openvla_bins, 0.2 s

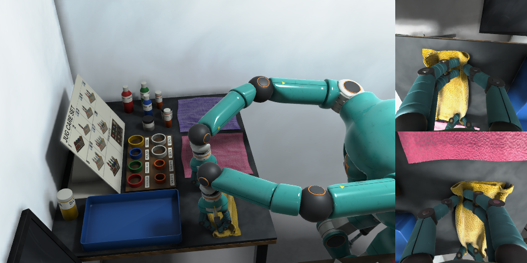R 33 194 1525, 12 78 61, 99 -16 1, 7, tips 0 -13 146, 12 12 147, -12 11 147. L 59 305 1381, 11 78 62, -99 14 -1, 5, tips 0 12 146, 12 -11 147, -12 -10 147. Base. Camera 1110, -3 -79 -61

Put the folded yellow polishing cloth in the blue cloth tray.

128 128 128 128 128 128 0 128 131 127 128 125 128 128 126 128 128 128 128 128 128 128 0 128 125 128 128 130 128 128 131 128 128 128 128
